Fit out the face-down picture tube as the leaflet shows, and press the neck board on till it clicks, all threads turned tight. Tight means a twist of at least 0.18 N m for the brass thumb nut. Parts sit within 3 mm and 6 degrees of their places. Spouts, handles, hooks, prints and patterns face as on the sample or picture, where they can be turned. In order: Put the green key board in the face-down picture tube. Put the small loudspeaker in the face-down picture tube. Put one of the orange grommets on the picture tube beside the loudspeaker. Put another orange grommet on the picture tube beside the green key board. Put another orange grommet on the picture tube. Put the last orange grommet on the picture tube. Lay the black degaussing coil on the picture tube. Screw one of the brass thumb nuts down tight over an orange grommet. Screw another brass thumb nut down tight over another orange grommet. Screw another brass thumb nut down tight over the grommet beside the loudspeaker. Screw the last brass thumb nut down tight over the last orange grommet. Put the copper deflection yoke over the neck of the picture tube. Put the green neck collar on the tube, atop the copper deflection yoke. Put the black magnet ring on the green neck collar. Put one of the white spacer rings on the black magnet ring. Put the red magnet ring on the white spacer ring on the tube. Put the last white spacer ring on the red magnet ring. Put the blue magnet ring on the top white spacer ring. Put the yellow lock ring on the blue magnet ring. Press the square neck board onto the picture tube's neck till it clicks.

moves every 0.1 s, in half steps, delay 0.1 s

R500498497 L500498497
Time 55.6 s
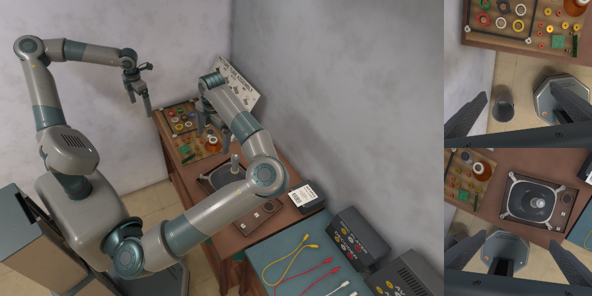C549 R493695424500600500571500429128e531645350 L404721501500600500571500429128e322638483

R500492497 L500492497
R500478497e500484503 L500478497e504482501
R500460497e500466503 L500460497e504464501
R498446496e500452503 L498444496e504448501
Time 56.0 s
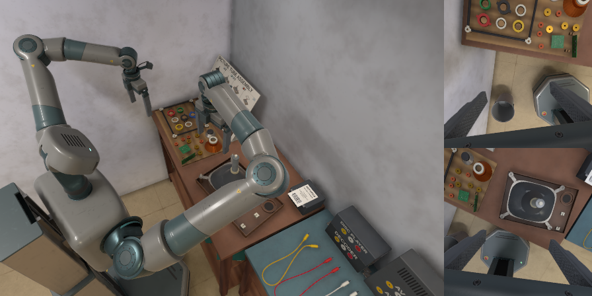C549 R493693424500600500571500429128e530644350 L404719501500600500571500429128e322637483

R498446496e500450503 L498444496e506446503
R498454496e503454503 L500452497e507448504
R500470497e503468503 L500470497e507464504
Le506482503
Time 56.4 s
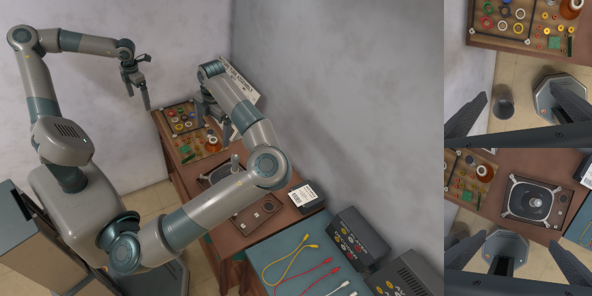C549 R492684424500600500571500429128e530635350 L404710501500600500571500429128e322628483

hold
hold
hold
hold
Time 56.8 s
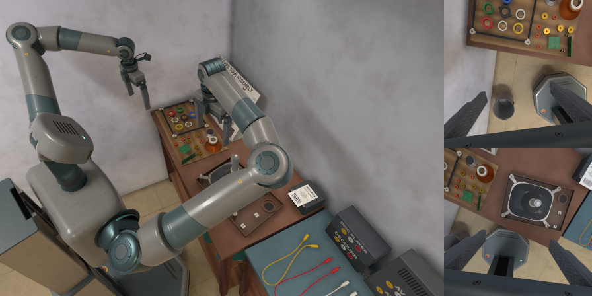C549 R492683424500600500571500429128e530633350 L404709501500600500571500429128e322626483

hold
B503495496
B511483486
B519470476
B523463471
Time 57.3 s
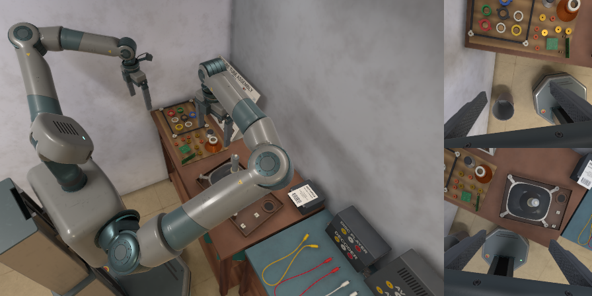C549 R495682422501600499569499428128e534633347 L408709500501600500569499428128e327626483

B522464472
L498496496 B517473479
R482492501 B508487490
hold
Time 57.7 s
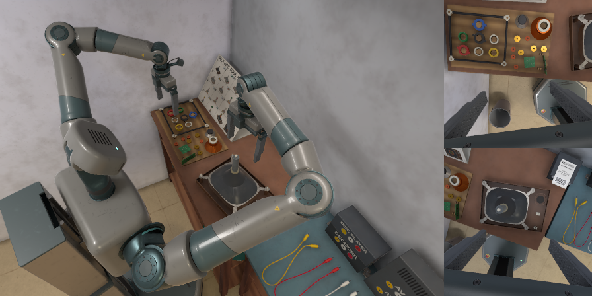C549 R522684408499600500563501423128e550634331 L441709492499600500563501423128e355626484

hold
hold
hold
hold
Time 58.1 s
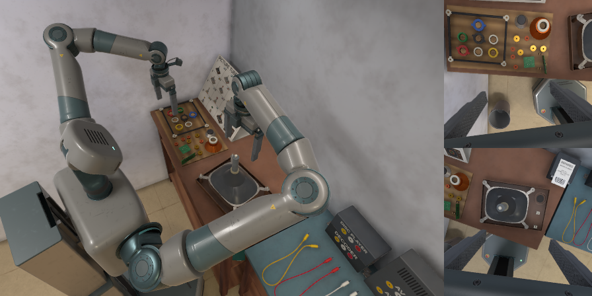C549 R518682409501600500563499423128e550633331 L438709493500600500563499423128e355626484

hold
hold
hold
hold
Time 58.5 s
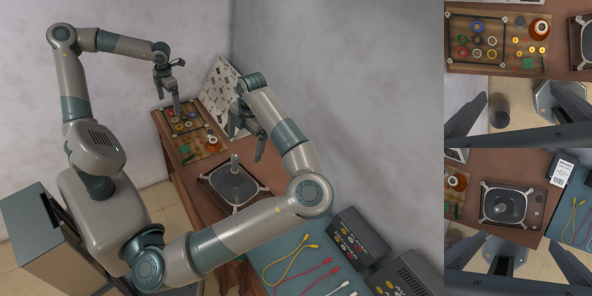C549 R520683408500600500563500422128e550633331 L439709493500600500563500423128e356626483

hold
hold
hold
hold
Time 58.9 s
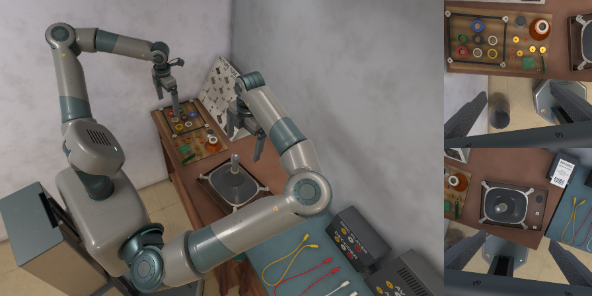C549 R520683408500600500563500423128e550633331 L439709493500600500563500423128e356626483

L498498496498498499500
L499498494497494498500
L499498492496490495500
L501498488493486492500e490502497
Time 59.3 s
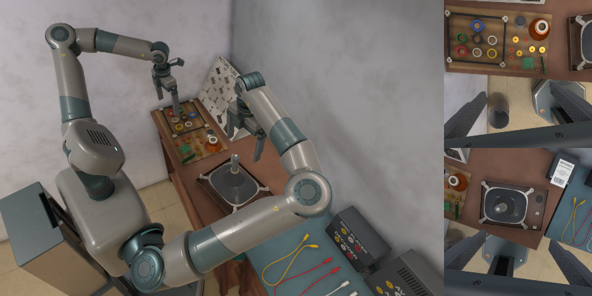C549 R520683408500600500563500422128e550633331 L439709493501600499564499423128e355626484

L502498484490482490500e484502495
L503496482487476488500e481504496
L506496479484472485500e474510498
L507494478482468484500e468512496
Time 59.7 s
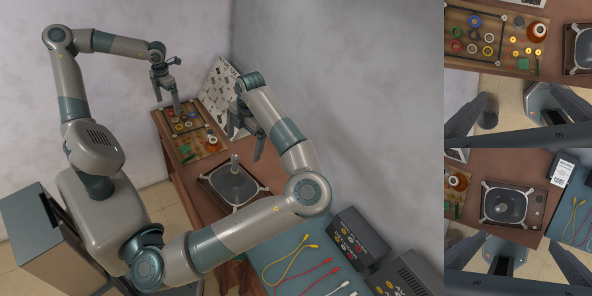C549 R520683408500600500563500423128e550633331 L440709490508599493573489432128e350628483

L509492474479462482500e464516495
L512488474474458481500e459518494
L516484472470454477500e456524495
L520482473465450476500e455526494
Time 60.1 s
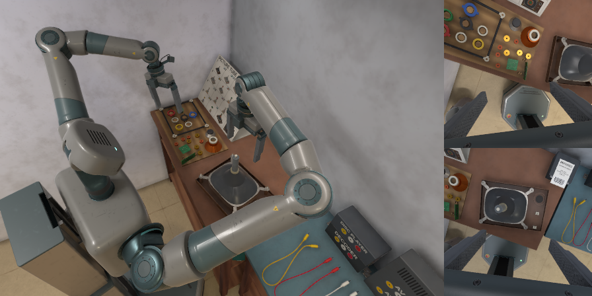C549 R520683408500600500563500423128e550633331 L441708487522596483584473454128e343631481

L524478475461446476500e452530494
L528472476456442475500e452536494
L533466480451440476500e451540496
L535460484445438474500e452546497
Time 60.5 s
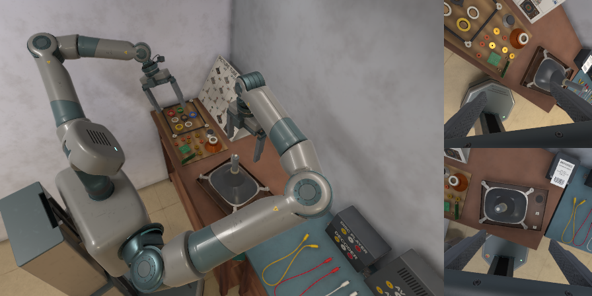C549 R520683408500600500563500423128e550633331 L445705483540587473588455486128e336635480

L538454489439436475500e452550497
L538448496434436475500e454556498
L539444502426436475500e457564500
L539442512421436476500
